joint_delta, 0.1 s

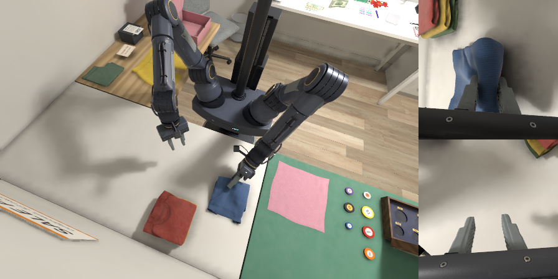R joints -1 20 16 101 -20 54 -28, 466 -132 149, 15 19 -97, 79 -61 0, 38. L joints -9 32 -13 129 -25 -25 -77, 494 136 34, 67 -32 -66, -71 -2 -71, 25. Torso joints 418. Base. Camera 769 96 864, -47 -14 -87, -39 92 6

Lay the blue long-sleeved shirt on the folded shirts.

L500506496508503486495490 B500500500
